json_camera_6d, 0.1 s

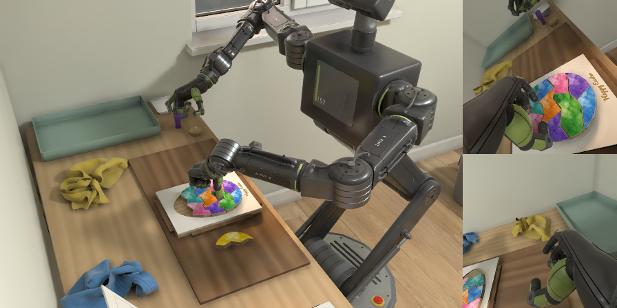R -146 -117 1566, -2 96 -29, -100 -1 2, 31, tips 16 15 107, 16 78 107, 6 44 74, -10 40 66, -21 39 59. L -57 105 1367, 1 81 59, 56 49 -67, 24, tips 16 -19 106, 16 -74 107, 6 -43 74, -10 -40 66, -21 -39 59. Base. Camera 953, 0 -81 -58
{"right": {"position": [-0.146, -0.117, 1.566], "rotation": [-0.011, -0.289, -0.957, -1.000, -0.015, 0.016], "gripper": 0.031, "thumb": [0.016, 0.015, 0.107], "index": [0.016, 0.078, 0.107], "middle": [0.006, 0.044, 0.074], "ring": [-0.010, 0.040, 0.066], "little": [-0.021, 0.039, 0.059]}, "left": {"position": [-0.057, 0.105, 1.367], "rotation": [0.829, -0.336, 0.447, 0.559, 0.486, -0.672], "gripper": 0.024, "thumb": [0.016, -0.019, 0.106], "index": [0.016, -0.074, 0.107], "middle": [0.006, -0.043, 0.074], "ring": [-0.010, -0.040, 0.066], "little": [-0.021, -0.039, 0.059]}, "base": [0.000, 0.000, 0.000]}

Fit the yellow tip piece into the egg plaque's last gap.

{"right": {"position": [-0.147, -0.118, 1.567], "rotation": [-0.012, -0.289, -0.957, -1.000, -0.015, 0.017], "gripper": 0.031, "thumb": [0.016, 0.015, 0.107], "index": [0.016, 0.078, 0.107], "middle": [0.006, 0.044, 0.073], "ring": [-0.010, 0.040, 0.065], "little": [-0.021, 0.040, 0.059]}, "left": {"position": [-0.039, 0.131, 1.332], "rotation": [0.870, -0.290, 0.398, 0.492, 0.509, -0.706], "gripper": 0.025, "thumb": [0.016, -0.019, 0.106], "index": [0.016, -0.075, 0.107], "middle": [0.006, -0.043, 0.075], "ring": [-0.011, -0.040, 0.066], "little": [-0.021, -0.039, 0.059]}, "base": [0.000, 0.000, 0.000]}
